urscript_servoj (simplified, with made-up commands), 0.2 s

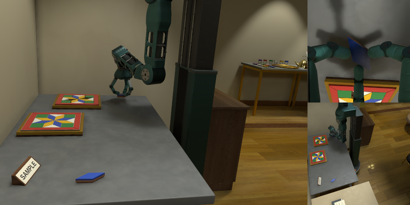R joints 63 -6 117 -32 -86 -129, 158 -291 42, 0 0 -100, 49 87 0, 33, tips 0 -24 136, 22 13 137, -21 12 136. Torso joints 722. Base. Camera 420 1167 419, -28 -92 -27, -96 27 7
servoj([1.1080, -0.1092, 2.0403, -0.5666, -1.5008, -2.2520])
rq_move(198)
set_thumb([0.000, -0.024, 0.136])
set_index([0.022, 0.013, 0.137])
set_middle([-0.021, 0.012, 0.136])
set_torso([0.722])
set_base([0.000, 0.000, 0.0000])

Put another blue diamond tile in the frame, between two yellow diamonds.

servoj([0.9536, 0.0077, 1.9158, -0.6472, -1.6142, -2.0748])
rq_move(223)
set_thumb([0.000, -0.021, 0.134])
set_index([0.013, 0.008, 0.131])
set_middle([-0.014, 0.009, 0.132])
set_base([0.000, 0.000, -0.0001])
